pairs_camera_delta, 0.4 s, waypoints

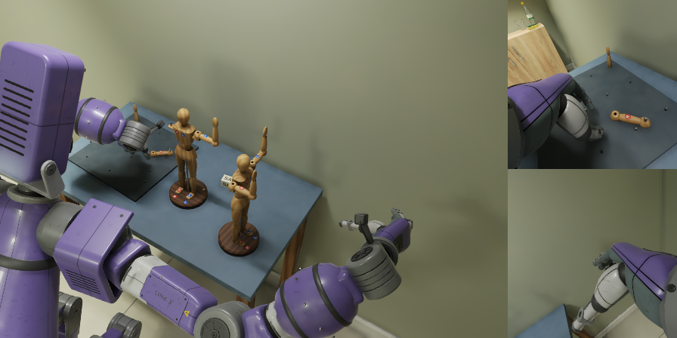R 244 105 949, -25 -17 95, 96 -15 23, 96, tips 15 -12 123, 21 106 124, 4 106 125, -13 107 122. L -361 -55 1473, 17 51 84, 72 51 -46, 20, tips 15 -22 125, 16 -71 125, 6 -43 74, -10 -40 66. Base. Camera 1094, 6 -70 -71

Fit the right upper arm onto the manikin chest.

R: position x=+0 y=+0 z=+0 index index_x=+0 index_y=+0 index_z=+0 ring ring_x=+0 ring_y=+0 ring_z=+0 | L: position x=-4 y=+7 z=+13 rotation rx=+0.3 ry=-1.7 rz=-1.1 grip=-1 thumb thumb_x=+0 thumb_y=-1 thumb_z=-1 index index_x=+0 index_y=+0 index_z=+0 middle middle_x=+0 middle_y=+0 middle_z=+0 ring ring_x=+0 ring_y=+0 ring_z=-1 | base forward=+0 left=+0 turn_left=+0.0
